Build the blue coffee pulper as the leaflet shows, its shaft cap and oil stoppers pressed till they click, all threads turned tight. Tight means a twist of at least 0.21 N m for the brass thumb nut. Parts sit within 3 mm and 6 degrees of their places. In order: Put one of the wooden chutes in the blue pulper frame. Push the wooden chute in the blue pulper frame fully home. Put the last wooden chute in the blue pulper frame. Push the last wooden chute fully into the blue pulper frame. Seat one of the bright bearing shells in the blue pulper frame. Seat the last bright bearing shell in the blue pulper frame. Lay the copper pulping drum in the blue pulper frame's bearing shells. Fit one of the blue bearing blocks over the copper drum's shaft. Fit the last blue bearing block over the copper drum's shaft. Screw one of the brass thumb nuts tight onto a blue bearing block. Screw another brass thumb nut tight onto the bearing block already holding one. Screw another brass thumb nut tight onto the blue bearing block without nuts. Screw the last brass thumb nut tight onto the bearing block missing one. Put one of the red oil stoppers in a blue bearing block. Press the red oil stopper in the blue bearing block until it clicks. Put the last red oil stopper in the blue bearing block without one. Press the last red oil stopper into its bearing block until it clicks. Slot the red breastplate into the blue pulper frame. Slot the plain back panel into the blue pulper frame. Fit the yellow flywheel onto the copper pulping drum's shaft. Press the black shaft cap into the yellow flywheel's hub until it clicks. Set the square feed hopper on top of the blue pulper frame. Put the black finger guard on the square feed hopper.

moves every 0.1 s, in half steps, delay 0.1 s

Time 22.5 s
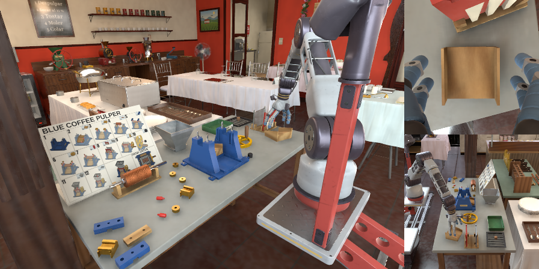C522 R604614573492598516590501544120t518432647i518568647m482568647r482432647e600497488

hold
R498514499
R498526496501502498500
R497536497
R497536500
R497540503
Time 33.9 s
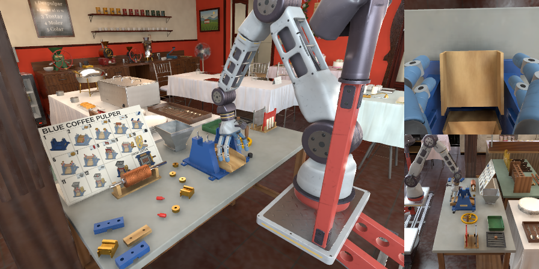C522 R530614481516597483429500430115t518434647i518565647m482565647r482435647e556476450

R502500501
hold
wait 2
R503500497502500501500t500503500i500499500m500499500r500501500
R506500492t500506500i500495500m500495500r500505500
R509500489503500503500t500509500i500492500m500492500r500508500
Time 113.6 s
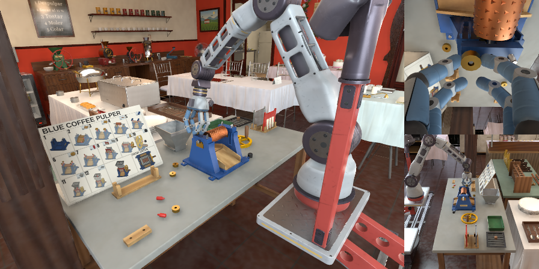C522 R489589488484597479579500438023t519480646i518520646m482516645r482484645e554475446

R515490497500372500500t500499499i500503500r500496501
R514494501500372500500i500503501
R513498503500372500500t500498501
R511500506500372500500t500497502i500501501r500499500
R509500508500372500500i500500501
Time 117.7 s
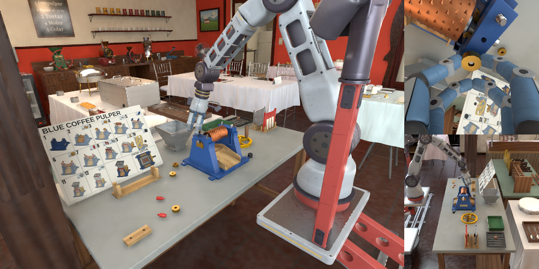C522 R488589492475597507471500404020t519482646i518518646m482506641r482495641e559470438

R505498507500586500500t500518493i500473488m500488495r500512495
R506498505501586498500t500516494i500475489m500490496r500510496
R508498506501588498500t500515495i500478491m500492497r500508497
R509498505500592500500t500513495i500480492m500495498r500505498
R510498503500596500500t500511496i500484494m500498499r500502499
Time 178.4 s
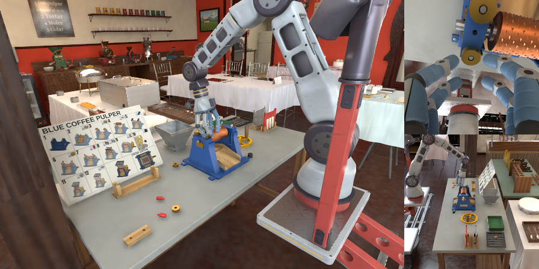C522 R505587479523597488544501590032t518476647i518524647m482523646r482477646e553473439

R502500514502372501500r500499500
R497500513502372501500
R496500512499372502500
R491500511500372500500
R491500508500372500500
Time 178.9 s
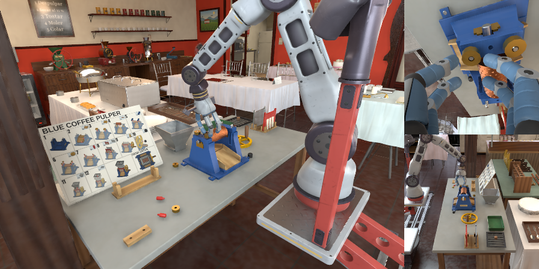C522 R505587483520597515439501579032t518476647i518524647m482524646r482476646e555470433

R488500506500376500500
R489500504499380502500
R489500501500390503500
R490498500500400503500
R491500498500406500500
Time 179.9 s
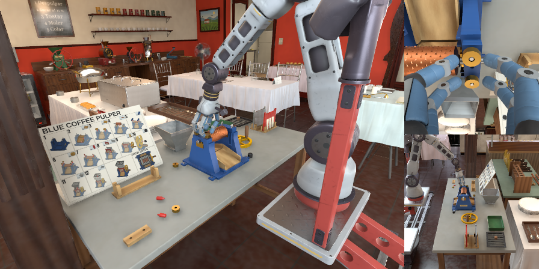C522 R499587483481597516435500424032t518476647i518524647m482524646r482476646e567465428

R496506492499416502500
R496508492500414500500
R498508490500410500500
R500508490500410500500
R501506493500436500500
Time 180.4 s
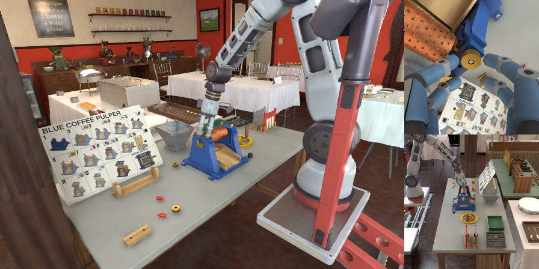C522 R498588481474597501495499400032t518476647i518524647m482524646r482476646e566466431

hold
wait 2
R500500500500500500500t500504500i500497500m500498500r500503500
Rt500505500i500495500m500496500r500505500
Rt500505500
R500500500500506500500t500504500i500495500m500496500r500505500
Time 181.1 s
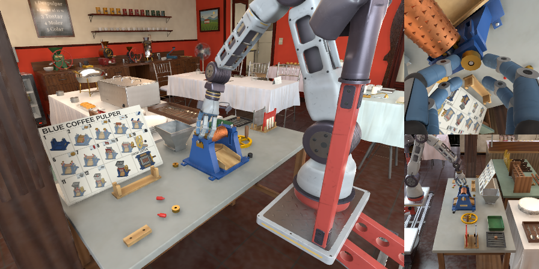C522 R498589480475597493524499403027t518479647i518522647m482522646r482478646e565467434

R500500503500538500500t500502500i500499500m500499500r500501500
R499500507500570500500t500511496i500485494m500486495r500514495
R501500508500588500500t500520491i500473487m500475489r500525488
R502500510500586500500t500521490i500472487m500474488r500526487
R504498508500582500500t500519492i500475489m500485494r500515493
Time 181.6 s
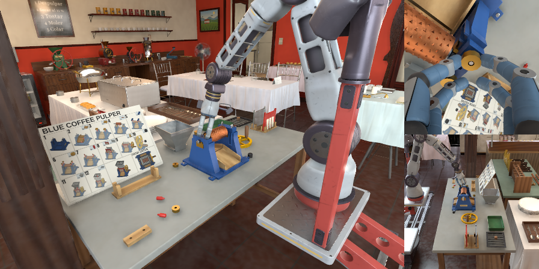C522 R498589481474597503484499401020t518482647i518518646m482509642r482492643e566466431

R504498508500580500500t501516493i500478491m500492497r500508497
R505498507500582500500t501514495i500480493m500495498r500506498
R506498505500582500500t501513496i500482494m500496499r500504499
R506498505498582499500t500511497i500485495m500499500r500502500
R507500503500584497500t500509497i500487496m500501501r500500501
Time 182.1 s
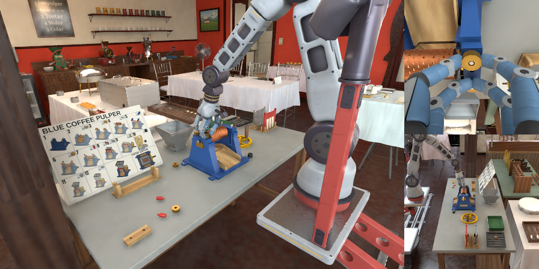C522 R499589483481597518429499430020t519482646i518518646m482506642r482495642e566466428

R510500503500588497500t500507497i500490497m500503501r500497501
R510500503500594500500t500506498i500492498m500505502r500495502
R512500502500604500500t500504498i500494498m500506502r500494502
R511500499500612500500t500503499i500495499m500507502r500493502
R512500494500620497500t500503499i500496499
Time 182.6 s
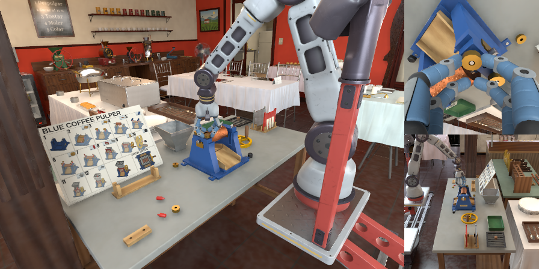C522 R502589485501597525400500507022t518482647i518519647m482511644r482490644e561467429

R512500492500626497500t500504498i500494498m500502500r500498500
R510500490501628498500t500507498i500489497m500496499r500504499
R509500489500628500500t500509497i500486495m500492497r500508497
R504500488500628500500t500511496i500482494m500489496r500511496
R503502487498630499500t500510496i500484494m500493497r500507497
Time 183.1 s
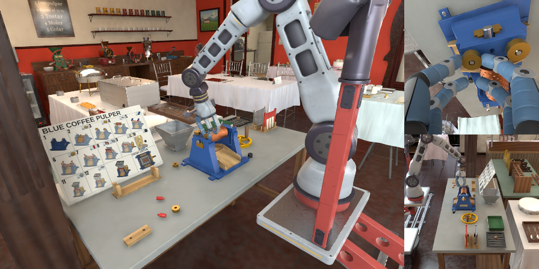C522 R505589482523597510459500591021t518482647i518520647m482512644r482489644e553471434

R500500487498630499500t500508497i500487496m500499500r500501500
R497500487498628499500t500506498i500490497m500504502r500496502
R494500488501628498500t500505499i500492498m500505502r500495502
R493500489501628498500i501493498m500505502r500495502
R491500492500628500500t500505498i501494498m500505501r500496501
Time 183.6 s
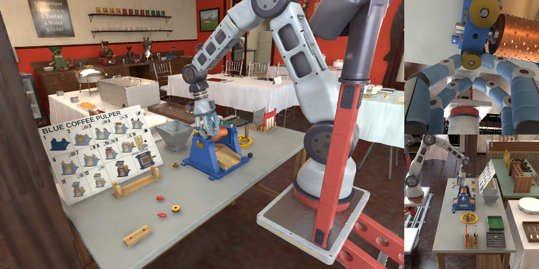C522 R505589478520597483563500577021t518481647i518519647m482510644r482491644e552474440

R489502494500628500500t500504498i501495498m500504501r500496501
R488502498500630500500t500504499i501496499m500503501
R487500500500630500500t500506498i501494498m500499500r500500499
R489500504500628500500t500510497i501489496m500494498r500506498
R489500507500622500500t500513495i501485494m500489496r500511496
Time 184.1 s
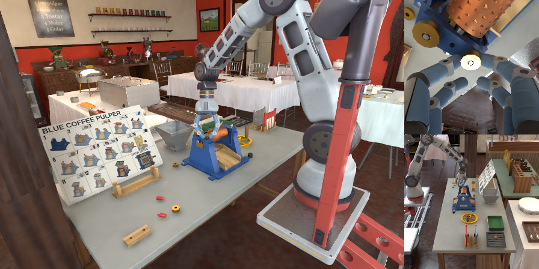C522 R501589477494596474597500478022t518480647i518519646m482515645r482486645e558471441

R493500505500584500500i501485495r500509497
R497500503500538500500t500511496i501486495m500496498r500504498
Rt500510497i501489496m500501500r500499500
Rt500508497i501490497m500503501r500497501
R501500498t500507498i501491498m500503502
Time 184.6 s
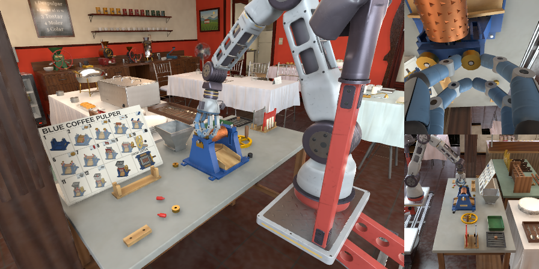C522 R499589478481596481568499427021t518481647i518518646m482508643r482493642e562469438

Rt500504499i500495499m500501501r500499501
R501500498500502500500t500501500i500499500m500499500r500501500
R501500498500480500500t500500499i500501500m500498499
R507494495500432500500m500499499r500500499
R509492495500390500500t500500499i500501499m500501499
R514488496502374501500t500499500i500501500r500498500
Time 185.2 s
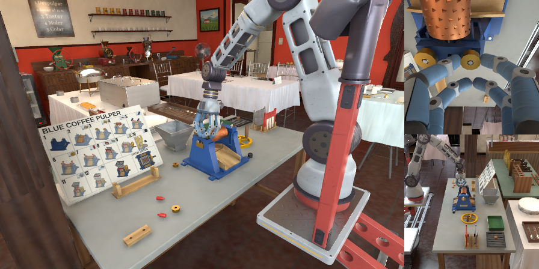C522 R500589477485596478581500441024t518479647i518519647m482509643r482493643e561470439

R514490498499372502500t500497500i500505499m500505500r500495500
R514494501499372502500t500496500i500505500m500510502r500489502
R512500504500372500500t500497500i500503500m500511503r500488503
R511500506500372500500t501500500m500510503r500489503
R508500509500372500500t500501500r500493502
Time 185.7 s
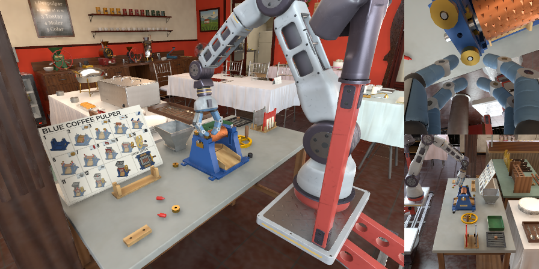C522 R504587477511597476589501545033t518475647i518524646m482517644r482484644e555473441

R506500512500372500500m500504501
R506500512500372500500r500498501
R503500513499372502500
R500500513500372503500
R497500513500372503500
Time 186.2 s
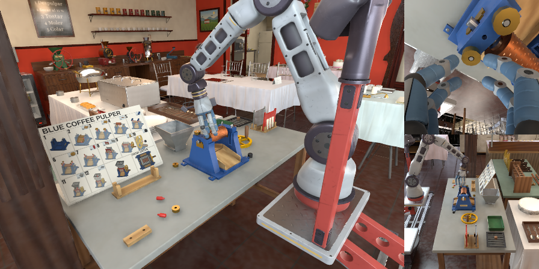C522 R506587481526597499499501600032t518476647i518524646m482523646r482477646e552472436

R494500511502372501500
R491500511500372500500
R488500508500374500500
R488500506500378500500
R489498501502386501500
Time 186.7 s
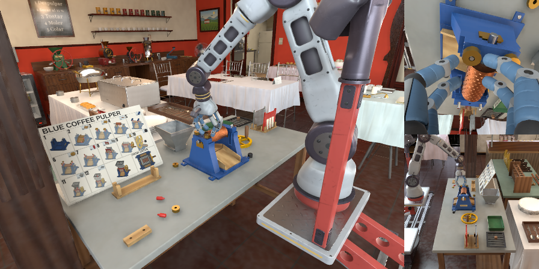C522 R504587484511597522410501544032t518476647i518524646m482523646r482476647e559468430

R490498500500396503500
R491498498499404502500
R491500498500408500500
R491500495500412500500
R494502495500416500500
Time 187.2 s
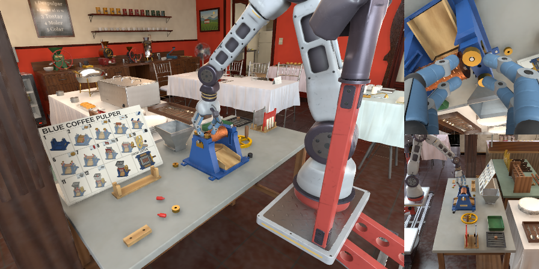C522 R500587484489597523410500457032t518476647i518524646m482523646r482476647e566466427

R494502495500418500500
R495504493502418501500
R493506492499416502500
R496506492499416502500
R498508490500412500500
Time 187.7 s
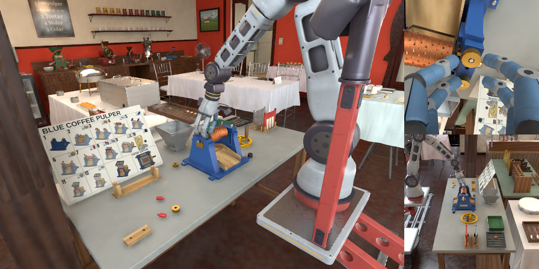C522 R499588482476597510460499408032t518476647i518524646m482523646r482476647e567466429

R500508490502406501500
R499508492500424500500
R501502496500458500500
hold
hold
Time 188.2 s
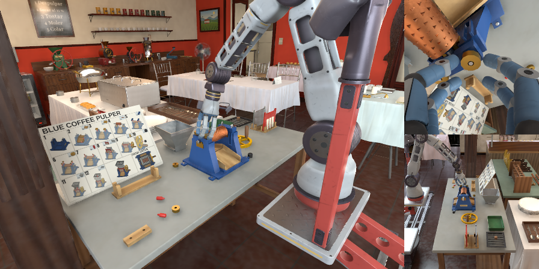C522 R498589480475597494521499402032t518476647i518524646m482523646r482476647e565467434

hold
Rt500502500i500499500m500499500r500502500
Rt500506500i500495500m500496500r500505500
hold
R500500500500506500500t500505500i500495500m500496500r500505500
R499500504500538500500t500500499i500496500m500496500
R501502508500570500500t500510497i500488496m500490497r500511496
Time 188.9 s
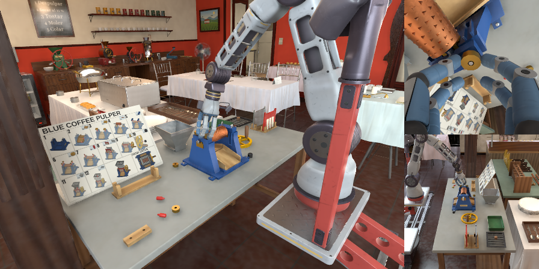C522 R498589480475597494522500402024t518480647i518520647m482520646r482481647e565467434

R501500508500588500500t500517493i500478491m500480492r500521491
R502500510500586500500t500521491i500474488m500477489r500524488
R502500510500582500500t500517493i500477490m500486494r500514494
R504500508500580500500t501516495i500480492m500493498r500506498
R505498507500582500500t501513496i500482493m500497499r500503499
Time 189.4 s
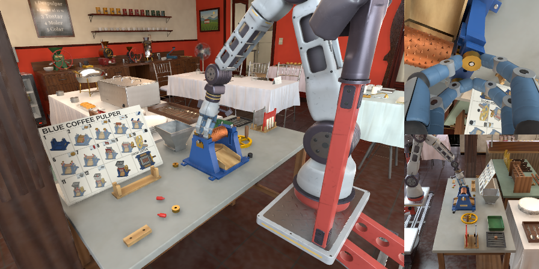C522 R498590482476597509464499407020t518482646i518518646m482507642r482495641e566466430

R505498507500582500500t500511497i500485495m500498500r500502500
R506500505500582500500t500508497i500489496m500503501r500497501
R507500503500584500500t500506498i500492497m500505502r500495502
R507500503498588499500t500505498i500494498m500506502r500494502
R509500505498594499500t500504499i500494498m500506502r500494502
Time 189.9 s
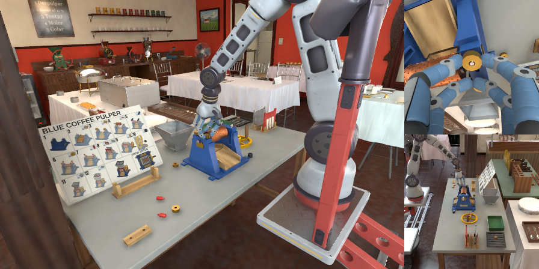C522 R501589484489597523409499459021t518482647i518519647m482509643r482493643e565466428

R512500502500604500500t500503499i500495499m500505502r500495502
R511500499501612498500m500503501
R511500496500620497500t500504498i500493498m500501500r500499500
R512500494498626499500r500501500
R510500490500628500500t500505498i500492497m500499499
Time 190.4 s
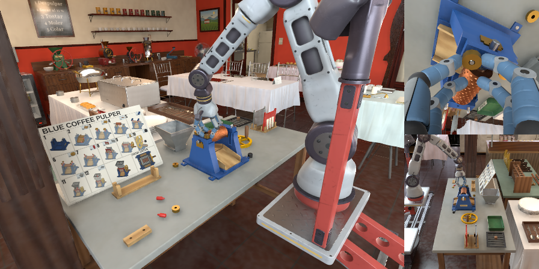C522 R504589484512597522411500546022t518482647i518520647m482515646r482486645e557469430

R509500489501628498500t500507498i500489497m500496499r500505499
R504500488500628497500t500510497i500486495m500493497r500507497
R503500487498630499500m500493498r500507497
R500500487500630500500t500509497i500488496m500496499r500503499
R497500487500628500500t500507498i500490497m500501501r500498501
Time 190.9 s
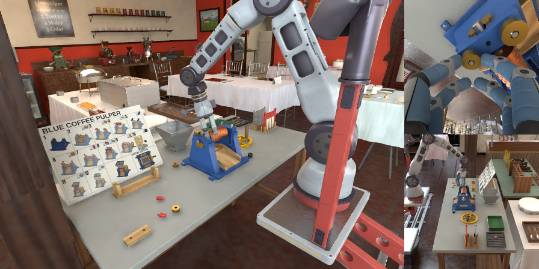C522 R506589481526597499502501600021t518482647i518519646m482510643r482493643e551473437

R494500488500628500500t500506498i500493498m500504502r500495502
R493500489498624499500t500505499i500494499m500506502r500494502
R495500493498586499500t500505499i500495499m500506502r500495502
Rt500504499i500496499m500505501r500496501
Rm500504501r500497501
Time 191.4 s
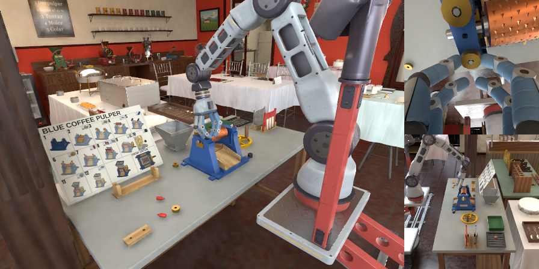C522 R504589477513596477585501552023t518480648i518519647m482513645r482488645e553473441

Ri500497499r500497501
hold
Rt501502499i500498499r500499500
Rt500501500i500499500m500499500r500501500
R500500503502484501500t500499500i500501500m500499500r500501499
R503500505502452501500m500501500r500500499
